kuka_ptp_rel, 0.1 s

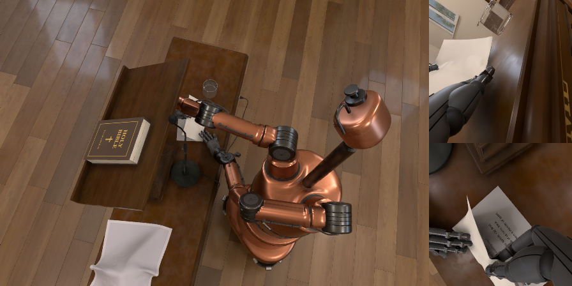R joints 45 68 -45 43 21 91 -35, 232 -579 854, -74 58 -34, 33 -13 -94, 0, tips 12 35 105, 14 46 106, 5 37 59, -8 34 53. L joints -30 114 42 74 -167 22 81, 190 -429 726, 7 -28 -96, 5 96 -28, 26, tips 47 -87 62, 23 -122 80, 2 -129 86, -15 -122 81. Torso joints 138. Camera 637 95 2467, -25 -28 -93, -85 53 7

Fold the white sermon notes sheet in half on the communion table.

R: PTP_REL {A1 0.05, A2 -0.06, A3 0.03, A4 0.09, A5 0.00, A6 0.02, A7 -0.06}
L: GRIP(10.3)
